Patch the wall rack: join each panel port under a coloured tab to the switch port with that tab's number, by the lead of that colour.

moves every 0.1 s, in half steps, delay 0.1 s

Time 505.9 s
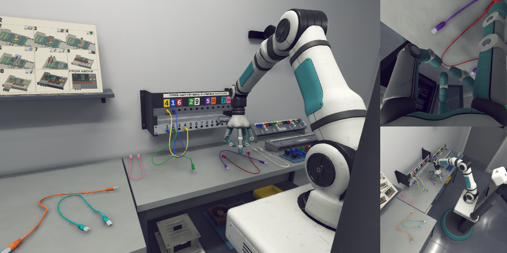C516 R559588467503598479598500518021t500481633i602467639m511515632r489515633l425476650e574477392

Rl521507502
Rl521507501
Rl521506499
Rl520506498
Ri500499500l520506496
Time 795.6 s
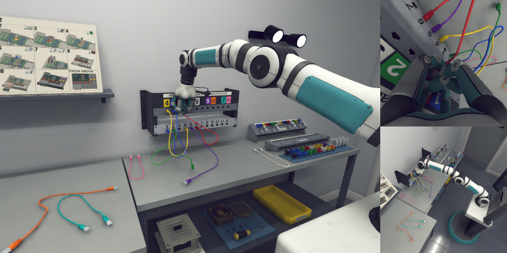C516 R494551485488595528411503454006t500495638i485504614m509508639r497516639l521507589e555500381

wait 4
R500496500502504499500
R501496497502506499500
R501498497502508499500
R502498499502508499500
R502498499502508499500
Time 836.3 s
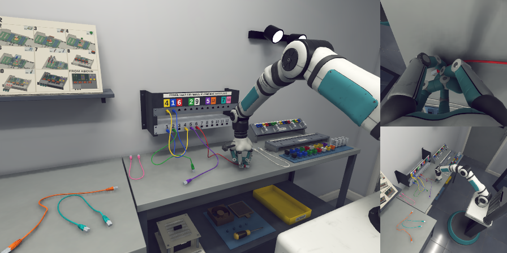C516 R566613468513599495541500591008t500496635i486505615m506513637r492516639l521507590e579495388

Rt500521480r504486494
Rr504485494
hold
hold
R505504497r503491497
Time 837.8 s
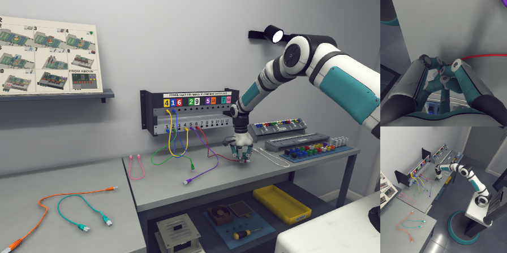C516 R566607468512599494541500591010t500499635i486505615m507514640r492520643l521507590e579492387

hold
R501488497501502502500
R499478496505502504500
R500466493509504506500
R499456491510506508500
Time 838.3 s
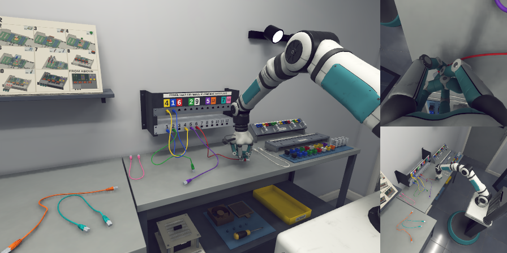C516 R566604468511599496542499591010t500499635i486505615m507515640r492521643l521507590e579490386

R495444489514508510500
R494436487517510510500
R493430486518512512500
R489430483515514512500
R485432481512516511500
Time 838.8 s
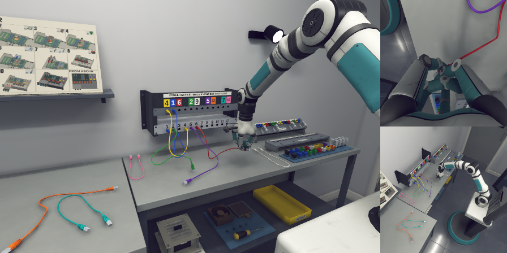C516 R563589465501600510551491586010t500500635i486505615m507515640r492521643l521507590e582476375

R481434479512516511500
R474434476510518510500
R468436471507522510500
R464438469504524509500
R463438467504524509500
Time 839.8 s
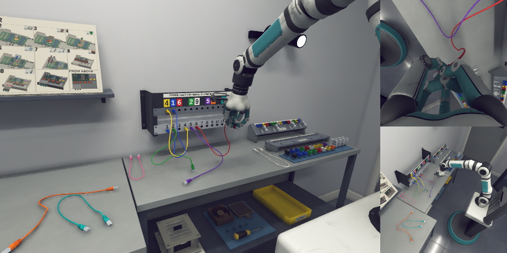C516 R545558450491597522580494559010t500500635i486505615m507515640r492521643l521507590e584457349

R464494464499510506500
R469504468498506504500
R475512474498502504500
R485512481
R491510487
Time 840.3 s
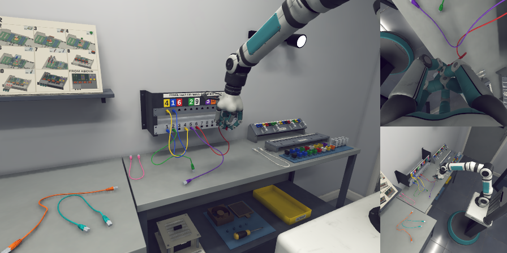C516 R536558442489597522584497554010t500500635i486505615m507515640r492521643l521507590e582455344

R497504492
hold
hold
hold
hold
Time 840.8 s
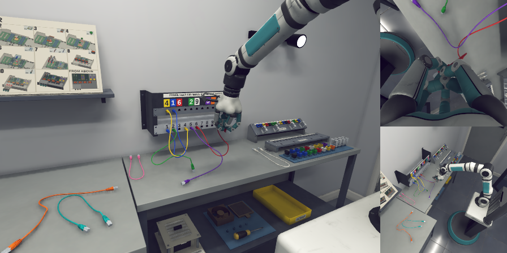C516 R535559440489597522584498554010t500499635i486505615m507515640r492521643l521507590e582455344

hold
hold
hold
R508500502499514503500
R516500502496528505500
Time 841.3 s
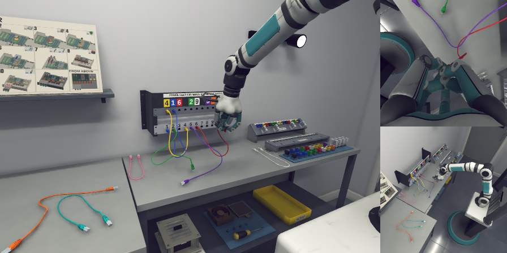C516 R535559441489597522585498553010t500500635i486505615m507515640r492521643l521507590e582455344

R522502500494542509500
R527502501495554511500
R530502501495560511500
R529502500493560512500
R527502501495560513500
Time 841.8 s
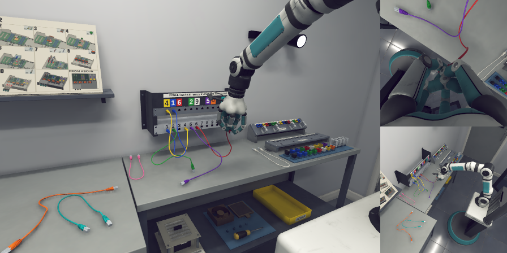C516 R540560441490597522599506516010t500500635i486505615m507515640r492521643l521507590e583455344

R528502503496560512500
R530502501495560511500
R532504500495560511500
R534512504497550509500
R537520504497538507500
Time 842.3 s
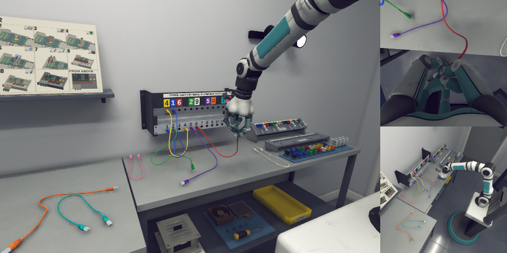C516 R548562442492597522588517456010t500499635i486505615m507515640r492521643l521507590e585455343

R539528507497518502500
R539534507498500497500
R539538507498488494500
R538538506497480492500
R537538509499474491500
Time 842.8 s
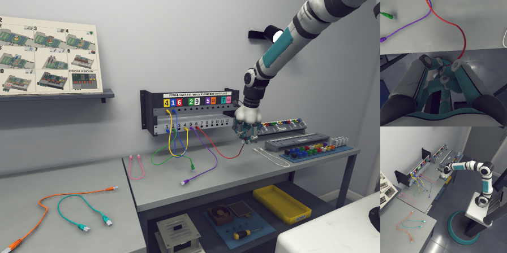C516 R557570444494598520585516449010t500500635i486505615m507515640r492521643l521507590e586456348

R537538511499470491500
R535536515500464490500
R534534518500456490500
R530528523499448488500
R528524527501444487500
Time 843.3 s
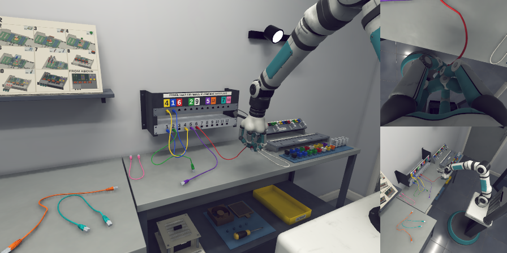C516 R567581448497598518598506482010t500499635i486505615m507515640r492521643l521507590e587460355

R528522527501440487500
R525520526501440487500
R525520526499440488500
R524520528499440488500
R520516523500452490500
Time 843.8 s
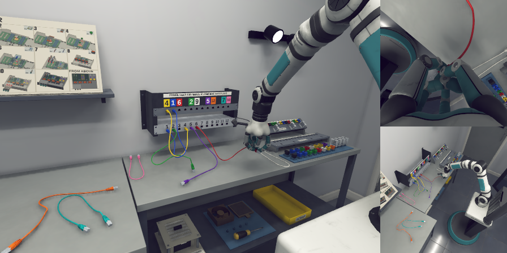C516 R573587455499599516595496531010t500499635i486505615m507515640r492521643l521507590e588465364

R515512514501466494500
R509504506501482497500
hold
R501498497502498499500
hold
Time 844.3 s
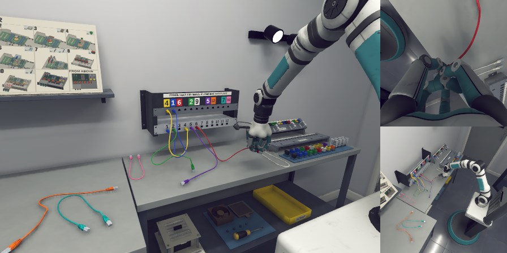C516 R576590459499599516583492556010t500500635i486505615m507515640r492521643l521507590e589468367

hold
hold
hold
hold
hold
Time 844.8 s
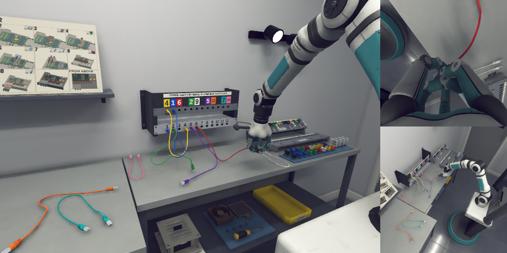C516 R576590459499599517582491556010t500499635i486505615m507515640r492521643l521507590e589468367

R499498498
hold
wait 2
R508510516498482497500
R516520535497462495500
R520526544496454493500
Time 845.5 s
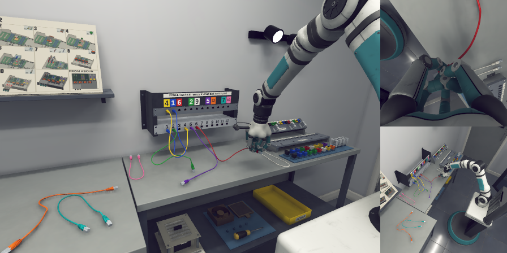C516 R576590460500599516579491560010t500500635i486505615m507515640r492521643l521507590e589469369

R520526544498452494500
R519526543500452493500
R516524542502452492500
R514522542500448490500
R511522541499444491500
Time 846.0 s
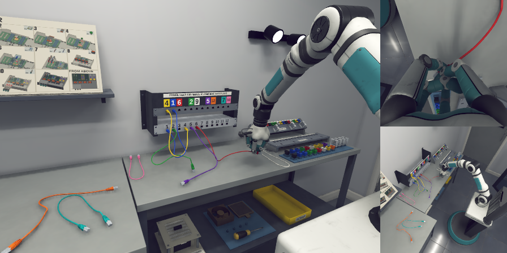C516 R581598473500599514545488588010t500500634i486505615m507515640r492521643l521507590e590479379

R505518540500440493500
R503516537502440492500
R502514535502440492500
R498516533500440493500
R496516529499440491500
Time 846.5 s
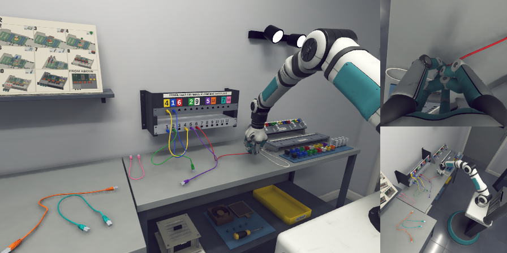C516 R582603482500599513498487599010t500499635i486505615m507515640r492521643l521507590e590489387

R493516522496440491500
R490516514495440489500
R488516511494440487500
R487516509494440487500
R487516506495444489500
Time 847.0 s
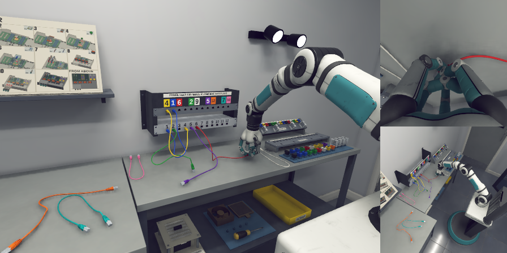C516 R580608489503600509440494580010t500500635i486505615m507515640r492521643l521507590e588500392

R492508503497466492500
R497500499499488496500
hold
hold
hold
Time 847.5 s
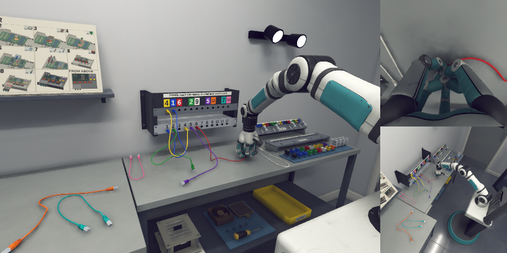C516 R578610490507599508421501561010t500500634i486505615m507515640r492521643l521507590e586504394

hold
R502498496 B502500500
R504498492 B503500500
R505498489 B505500500
R507498486 B507500500
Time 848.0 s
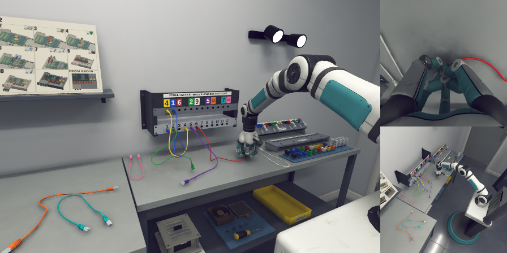C516 R578610490507599508421500561010t500500635i486505615m507515640r492521643l521507590e586503394

R508498483 B509500500
R508500480 B510500500
R510498479 B511500500
R510496476 B513500500
R512498475 B514500500
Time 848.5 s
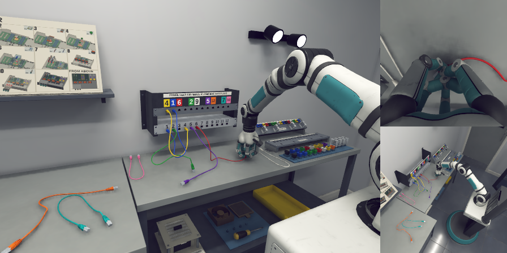C516 R578610490507599508421500561010t500500634i486505615m507515640r492521643l521507590e585498397

R512498475 B515500500
R513498469 B515500500
R513496469 B516500500
R515498468 B516500500
R514498471 B516500500
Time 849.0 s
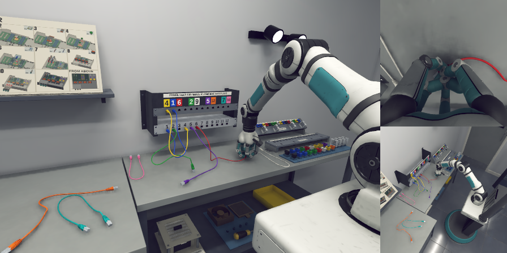C516 R578610490507599508421500561010t500500634i486505615m507515640r492521643l521507590e583492400

R515498468 B517500500
R515498468 B517500500
R513498469 B516500500
R513498472 B515500500
R513496472 B515500500
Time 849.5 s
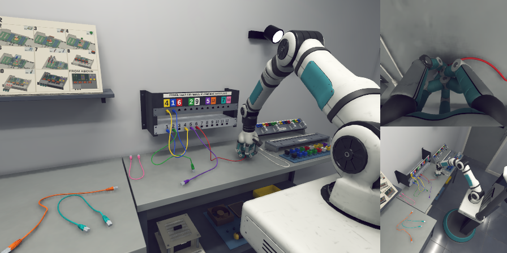C516 R578611491507599508421500561010t500500635i486505615m507515640r492521643l521507590e581486405

R513498472 B514500500
R512498475 B513500500
R510498479 B512500500
R508498480 B511500500
R508498483 B509500500
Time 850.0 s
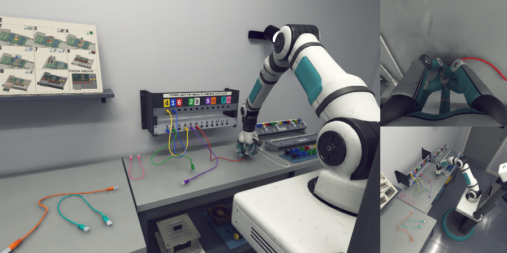C516 R578610491507599508421500561010t500500634i486505615m507515640r492521643l521507590e580482408

R507498486 B507500500
R507498488 B506500500
R504498492 B504500500
R501498494 B502500500
hold
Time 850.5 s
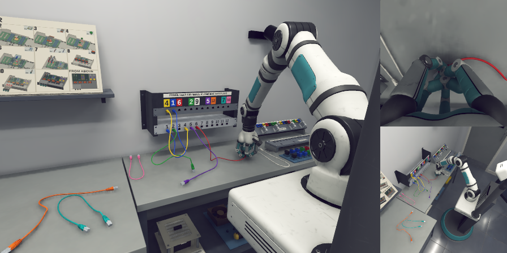C516 R578610491507599508421500561010t500500634i486505615m507515640r492521643l521507590e579480410

hold
R502498499
hold
hold
hold
R509470492503516505500
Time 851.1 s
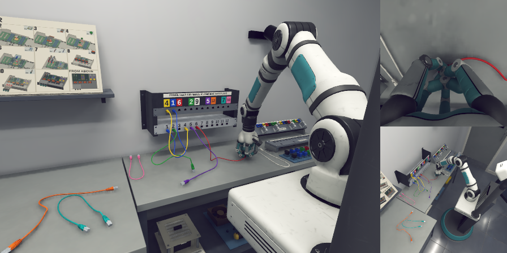C516 R578610491507599508421500561010t500500634i486505615m507515640r492521643l521507590e579480410

R516444484507534510500
R519430482509542513500
R517434482509544513500
R517436486509550513500
R514438488509556513500
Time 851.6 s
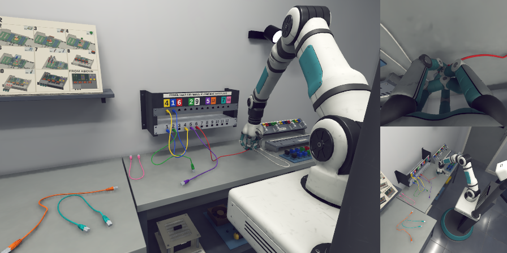C516 R581599488502599512438492578010t500500634i486505615m507515640r492521643l521507590e582470401

R510446493508560512500
R508454497506562513500
R507460500506562515500
R506460501506562515500
R506460501506562515500
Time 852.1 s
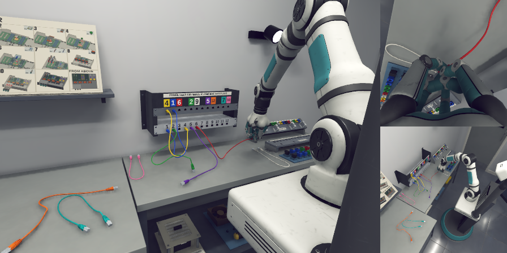C516 R584584487498598520494480598010t500500634i486505615m507515640r492521643l521507590e584463392

R507458500506562515500
R507460500505562518500
R507460500505562518500
R506460501503562519500
R504460499505562521500
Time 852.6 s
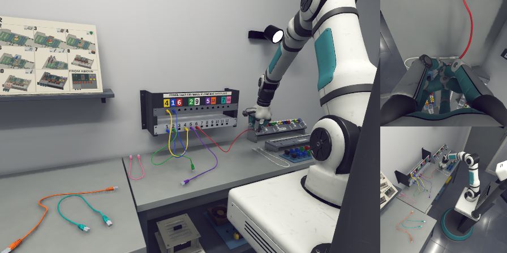C516 R585574488497596527552479583010t500500634i486505615m507515640r492521643l521507590e584459385

R504460499505562521500
R506460498505562521500
R507460500503560522500
R507460500502560525500
R506462501505558525500
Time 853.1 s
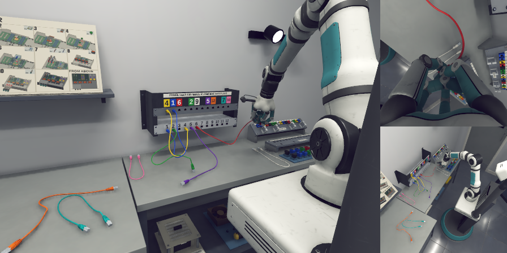C516 R586563488495594532591491540010t500500634i486505615m507515640r492521643l521507590e585456379

R504466499507558529500
R503470498511556531500
R502474496517554532500
R502476496521552531500
R502478496523550530500
